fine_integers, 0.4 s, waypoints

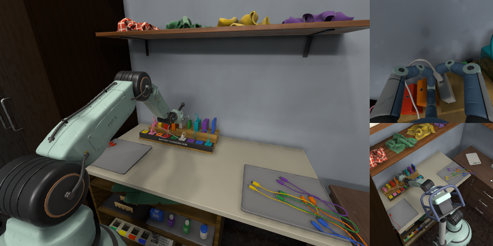R 842 65 139, 95 3 -31, -25 -55 -80, 6, tips 0 -4 132, 17 8 133, -8 4 133. Base. Camera -144 -360 551, 85 35 -40, 38 -93 0
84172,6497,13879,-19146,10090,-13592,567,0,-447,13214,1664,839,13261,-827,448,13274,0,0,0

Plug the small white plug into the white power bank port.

83988,6435,13771,-19240,10162,-13472,0,100,7,12864,806,468,12767,-87,21,12730,3,-15,-1
